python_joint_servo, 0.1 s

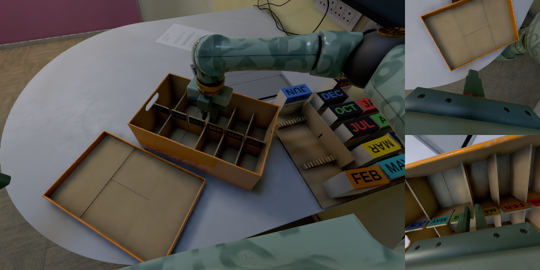R joints 91 27 -94 96 111 -99 134, 501 -101 103, 1 0 -100, -57 -82 -1, 13. L joints 97 88 -82 131 140 -106 4, 339 325 224, -8 -24 -97, -95 -27 14, 0. Torso joints 272. Base. Head -11 57. Camera 162 -14 543, 53 -11 -84, -20 -98 0
right.servo_j([1.593, 0.474, -1.644, 1.667, 1.939, -1.724, 2.347])
right.gripper.move(0.013)
left.servo_j([1.701, 1.530, -1.427, 2.286, 2.451, -1.852, 0.069])
left.gripper.move(0.000)
torso.move(0.272)
base.move(0.000, 0.000, 0.000)
head.move(-0.199, 1.001)

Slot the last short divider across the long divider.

right.servo_j([1.694, 0.490, -1.636, 1.705, 2.062, -1.788, 2.387])
